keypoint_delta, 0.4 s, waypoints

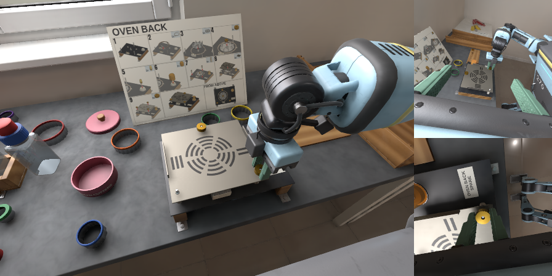R 120 377 241, 0 100 0, 30 0 -95, 25. L -296 64 234, 92 33 24, 25 0 -97, 110. Base. Head -14 49. Camera 1284, 0 75 66, 100 0 0

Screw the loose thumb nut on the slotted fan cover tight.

R499500500496500512506499484 L500500500 B500500500
